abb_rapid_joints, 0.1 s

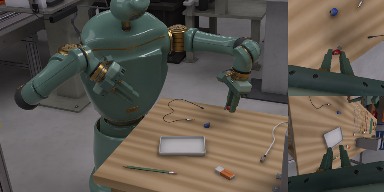R joints 102 45 -49 103 -112 91 -123, 617 -125 170, 35 66 -67, 28 60 75, 19. L joints 110 41 -71 80 -131 134 -101, 619 240 47, -11 -18 -98, -99 6 10, 21. Torso joints 111. Camera 1828 -474 813, -85 27 -45, 34 94 -7
T_ROB_R: MoveAbsJ [102.4,44.5,-49.4,103.4,-111.6,91.1,-123.3], vmax, fine, tool0;
T_ROB_R: g_MoveTo 19.1;
T_ROB_L: MoveAbsJ [110.0,40.8,-70.8,79.7,-131.5,133.7,-100.9], vmax, fine, tool0;
T_ROB_L: g_MoveTo 20.7;
Set_torso [110.7];

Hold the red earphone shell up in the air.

T_ROB_R: MoveAbsJ [103.4,46.7,-51.9,101.9,-112.4,93.1,-127.7], vmax, fine, tool0;
T_ROB_L: MoveAbsJ [110.6,35.5,-69.9,74.1,-129.2,136.7,-95.4], vmax, fine, tool0;
T_ROB_L: g_MoveTo 17.2;
